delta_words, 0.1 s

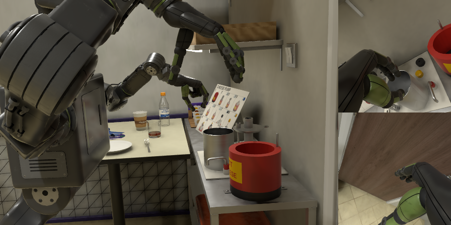R 61 59 624, 0 100 0, 100 0 -6, 96, tips 15 -12 123, 21 106 124, 4 106 125, -13 107 122, -28 104 102. L 92 223 1225, 23 97 7, -95 24 -17, 24, tips 15 -27 125, 24 -66 125, 6 -66 125, -10 -40 66, -21 -39 60. Base. Camera 501, -1 19 98, 100 6 0

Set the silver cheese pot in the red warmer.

R right 0 L right 3 down 12 away 8 ccw 2 tipright 1t500500500i500500500m500500500r500500501l500500500 B500500500
